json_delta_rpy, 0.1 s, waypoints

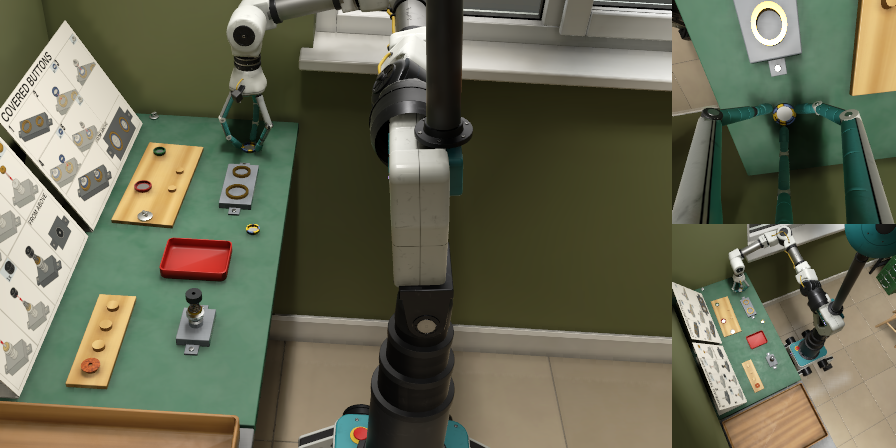R 389 -567 21, 0 0 -100, 77 -64 0, 37, tips 0 -27 199, 21 12 199, -21 12 199. Base. Camera 152 1111 1120, 1 -78 -62, -100 -5 4

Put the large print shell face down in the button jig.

{"arm": {"position": {"x": 0.6, "y": -0.2, "z": -7.2}, "rotation": {"roll": 0.3, "pitch": -0.1, "yaw": 0.7}, "grip": 0.25, "thumb": {"thumb_x": 0.0, "thumb_y": -1.7, "thumb_z": 0.4}, "index": {"index_x": 4.0, "index_y": 2.4, "index_z": 1.1}, "middle": {"middle_x": -3.9, "middle_y": 2.6, "middle_z": 1.1}}, "base": {"forward": 0.0, "left": 0.4, "turn_left": 0.0}}
